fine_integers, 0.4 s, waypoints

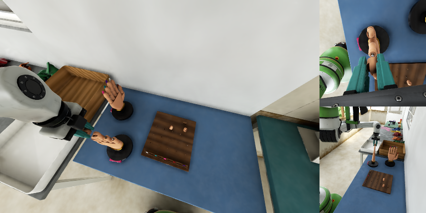R 581 483 1069, 0 -1 -100, 100 2 0, 19. Base. Head 10 59. Camera 509 207 1439, 51 9 -86, 17 -99 0
58130,48263,106899,21939,22378,-84,1853,0,0,0,1725,10292

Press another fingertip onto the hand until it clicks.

58159,48181,106562,21937,22397,-63,950,22,7,2,1714,10285
